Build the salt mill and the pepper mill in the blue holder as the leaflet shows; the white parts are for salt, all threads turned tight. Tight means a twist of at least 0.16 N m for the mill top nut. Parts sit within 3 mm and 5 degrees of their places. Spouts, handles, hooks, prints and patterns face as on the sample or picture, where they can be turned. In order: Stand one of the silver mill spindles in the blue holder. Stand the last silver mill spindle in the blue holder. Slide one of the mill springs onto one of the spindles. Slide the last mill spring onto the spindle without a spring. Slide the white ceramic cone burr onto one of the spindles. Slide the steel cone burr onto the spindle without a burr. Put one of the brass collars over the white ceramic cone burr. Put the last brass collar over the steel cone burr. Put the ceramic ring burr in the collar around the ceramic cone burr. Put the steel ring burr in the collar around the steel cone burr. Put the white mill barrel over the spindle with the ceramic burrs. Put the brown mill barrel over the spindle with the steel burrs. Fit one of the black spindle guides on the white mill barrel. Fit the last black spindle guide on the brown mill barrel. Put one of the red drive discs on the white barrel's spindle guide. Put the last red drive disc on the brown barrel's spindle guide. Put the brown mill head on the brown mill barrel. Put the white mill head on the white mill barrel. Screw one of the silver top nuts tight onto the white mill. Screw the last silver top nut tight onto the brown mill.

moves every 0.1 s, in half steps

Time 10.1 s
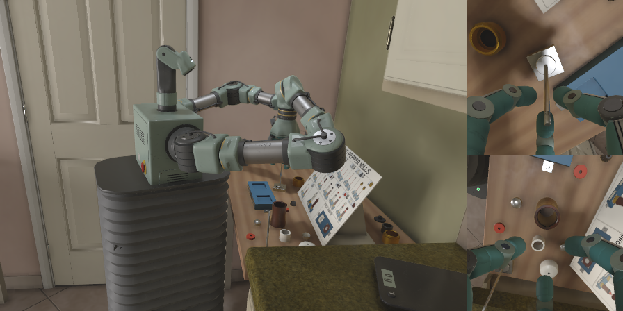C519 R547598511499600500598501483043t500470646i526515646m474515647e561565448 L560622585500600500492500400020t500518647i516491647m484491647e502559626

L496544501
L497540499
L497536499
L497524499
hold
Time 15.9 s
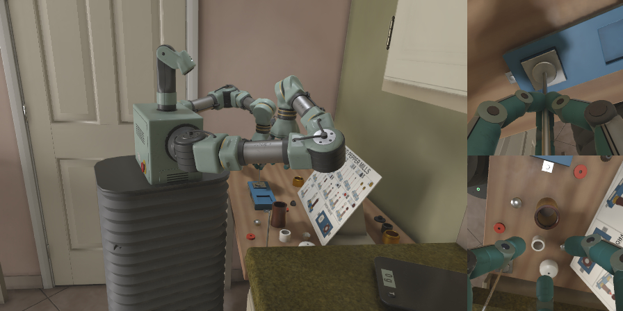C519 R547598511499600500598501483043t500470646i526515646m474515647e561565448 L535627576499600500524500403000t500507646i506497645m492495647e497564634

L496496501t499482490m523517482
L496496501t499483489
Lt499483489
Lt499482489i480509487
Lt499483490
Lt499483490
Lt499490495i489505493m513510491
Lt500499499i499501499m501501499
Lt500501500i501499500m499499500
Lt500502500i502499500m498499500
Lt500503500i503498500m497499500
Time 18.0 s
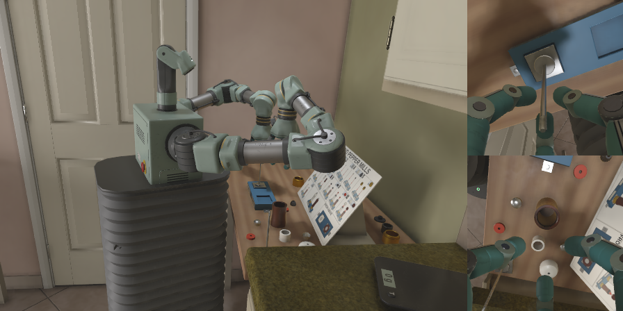C519 R547598511499600500598501483043t500470646i526515646m474515647e561565448 L535616576500600500524500403020t500518647i515491647m484491646e496559634

L506398505
L525422515
L554448529498498501500
L580474542
L597500550
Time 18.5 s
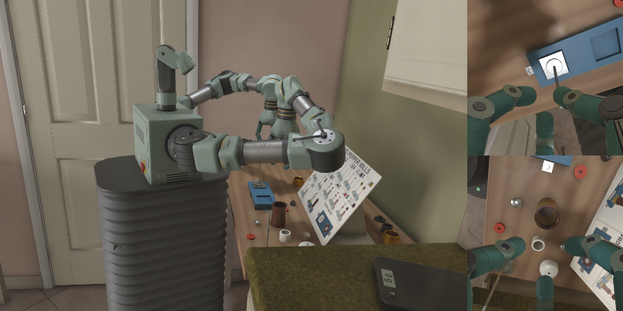C519 R547598511499600500598501483043t500470646i526515646m474515647e561565448 L544604580500600500525500403020t500518647i515491647m484491646e494549631

L591520549
L573534540
L545534527
L522524514
L506510505501498497500
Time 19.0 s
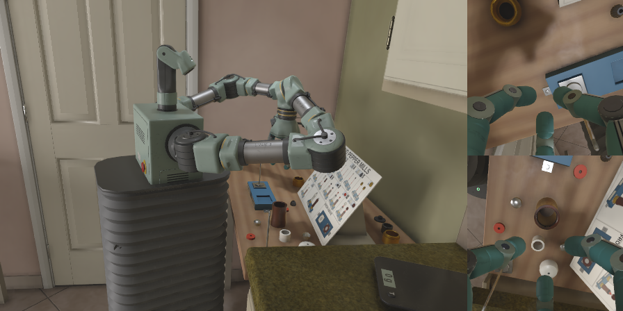C519 R547598511499600500598501483043t500470646i526515646m474515647e561565448 L557609587499600500525500403020t500518647i515491647m484491646e499552627

hold
hold
hold
hold
B500501497
B499503490
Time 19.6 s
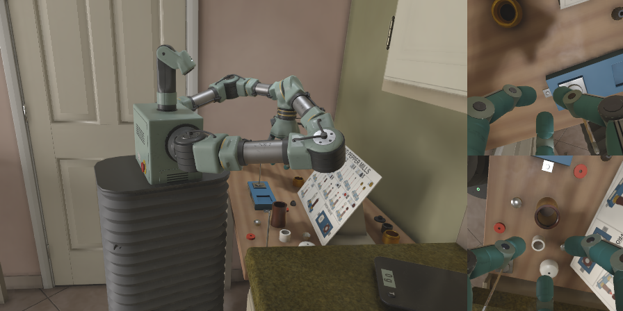C519 R547598510499600500598501482043t500470646i526515646m474515647e561565448 L557610586500600500525500403020t500518647i515491647m484491646e499552627

B497506481
B496508473
B496510466
B495513459
B494515452
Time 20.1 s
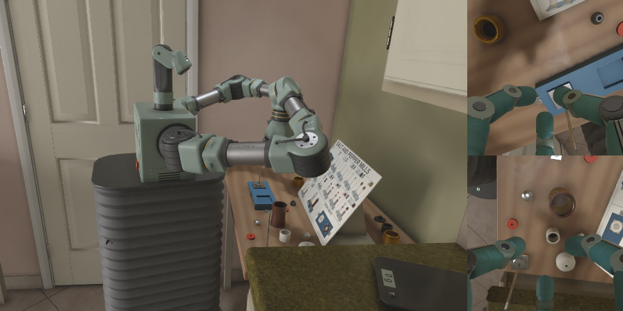C519 R540598502499600500596501471043t500470646i526515646m474515647e549565439 L560610576500600500514500401020t500518647i515491647m484491646e506552624

B493517445
B493518439
B492520433
B492522429
B491524424
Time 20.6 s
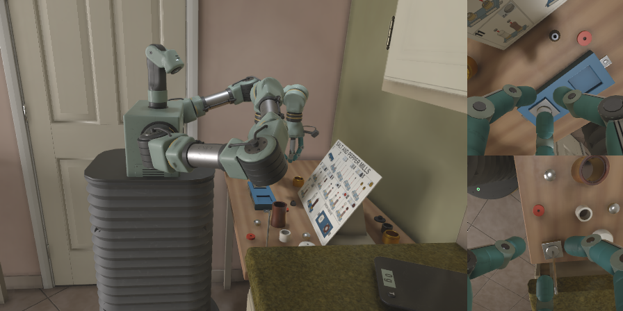C519 R525598487499600500586501449043t500470646i526515646m474515647e520565425 L562610555500600500490500401020t500518647i515491647m484491646e520552615

B491525421
B491525418
B491526416
B490526414
B490527414
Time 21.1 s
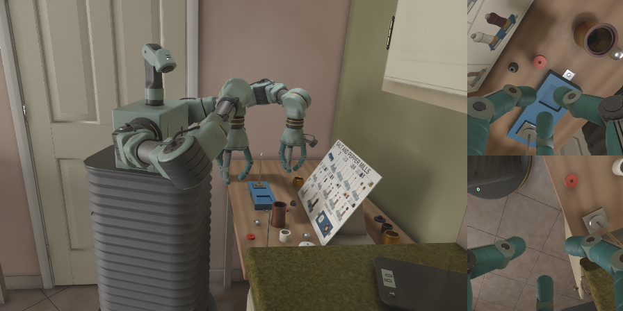C519 R502598475500600500566501425043t500470646i526515646m474515647e478565417 L557610529500600500460500408020t500518647i515491647m484491646e535552599

B490527414
B491526415
B491525417
B491525419
B491524422
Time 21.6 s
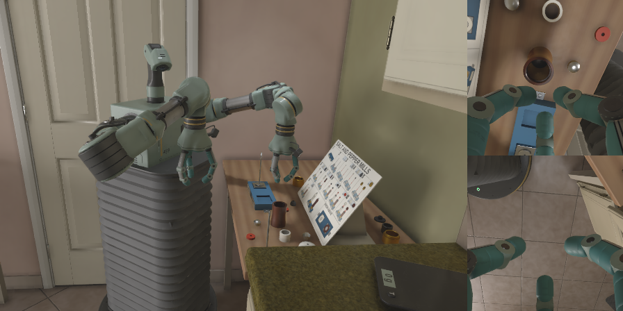C519 R476598471500600501541501409043t500470646i526515646m474515647e436565423 L544610505500600500434500425020t500518647i515491647m484491646e545552578

B492523426
B492521431
B492519437
B493518443
B494516448
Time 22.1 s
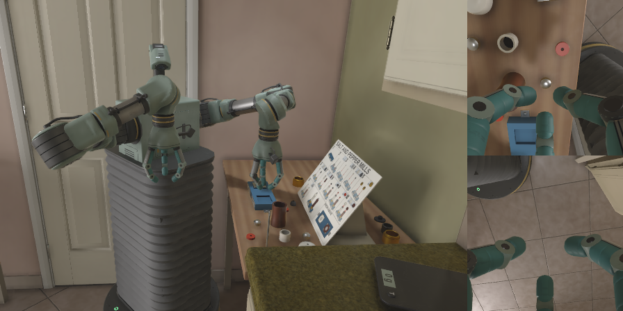C519 R455598473500600501518501402043t500470646i526515646m474515647e404565436 L530610490500600500418500442020t500518647i515491647m484491646e548552560

B495514455
B495511462
B496509470
B497507478
B498504486
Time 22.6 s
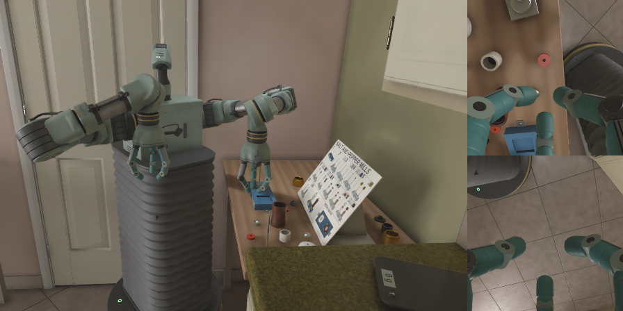C519 R445598476500600501506501400043t500470646i526515646m474515647e389565446 L522610484500600500412500452020t500518647i515491647m484491646e548552550

hold
hold
hold
B500499496
B499496483
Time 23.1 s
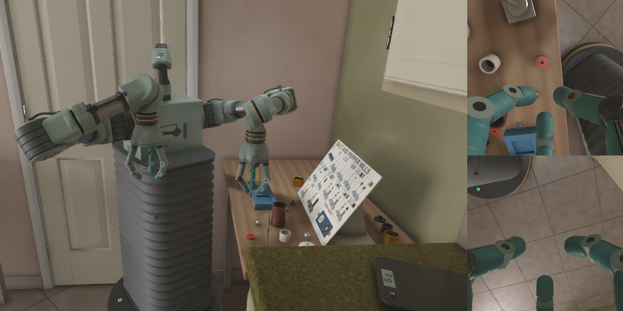C519 R445598475500600501506501400043t500470646i526515646m474515647e387565447 L521610483500600500412500453020t500518647i515491647m484491646e547552549

B498492465
B497489449
B497486441
B497486442
B497488451
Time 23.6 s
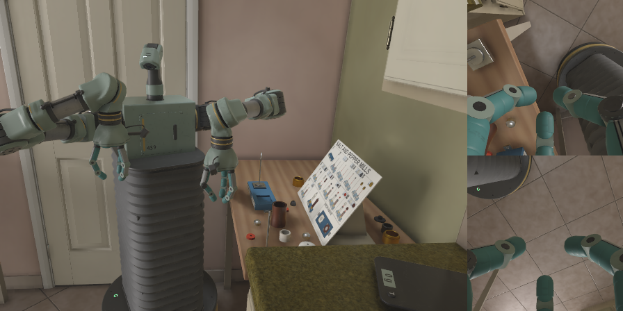C519 R418598472500600501486501401043t500470646i526515646m474515647e359565454 L494610465500600500404500471020t500518647i515491647m484491646e535552527

B498493467
hold
hold
hold
hold
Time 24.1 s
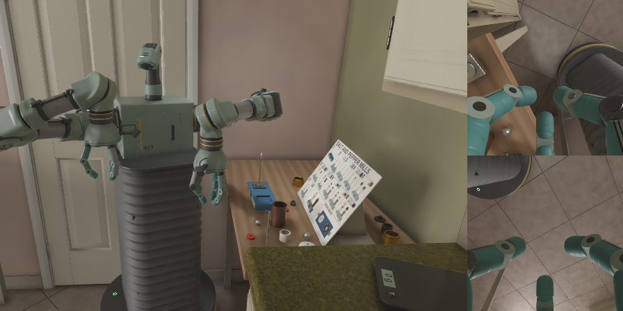C519 R414597473500600500483500402043t500470646i526515646m474515647e351565458 L491610463499600500403499474020t500518647i515491647m484491646e530552521

hold
hold
hold
hold
hold
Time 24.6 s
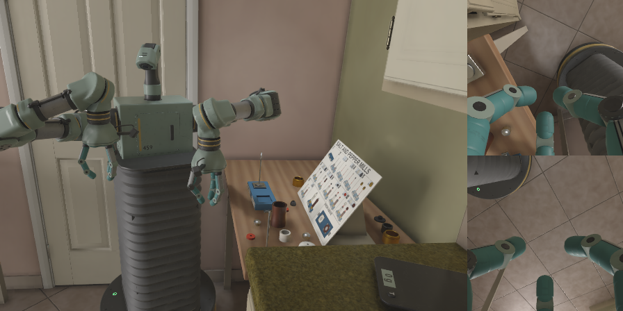C519 R413598472500600501483501402043t500470646i526515646m474515647e350565458 L489610462500600500403500474020t500518647i515491647m484491646e530552520

L518482502
L538468498
L576460494
L608464492
L634476491
